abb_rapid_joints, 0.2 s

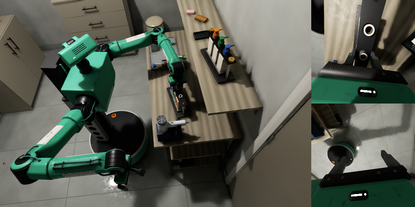R joints 18 116 -8 105 117 -95 10, 403 -565 330, 0 0 -100, 0 -100 0, 110. L joints 93 27 -88 95 -87 94 -2, 594 81 157, -1 1 -100, 94 34 0, 45. Torso joints 529. Base. Camera 650 -773 1250, -15 55 -82, 99 11 -10
T_ROB_R: MoveAbsJ [18.3,116.3,-7.7,104.8,117.4,-94.7,9.9], vmax, fine, tool0;
T_ROB_R: g_MoveTo 110.0;
T_ROB_L: MoveAbsJ [92.9,27.2,-88.2,95.0,-87.1,93.5,-2.1], vmax, fine, tool0;
T_ROB_L: g_MoveTo 45.0;
Set_torso [528.6];
Set_base [0.0,0.0,0.0];

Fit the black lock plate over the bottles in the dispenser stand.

T_ROB_R: MoveAbsJ [18.2,116.3,-7.7,104.8,117.4,-94.6,9.9], vmax, fine, tool0;
T_ROB_L: MoveAbsJ [92.4,27.2,-88.5,94.9,-87.7,93.1,-2.2], vmax, fine, tool0;
T_ROB_L: g_MoveTo 37.4;
Set_base [-0.1,0.2,0.0];
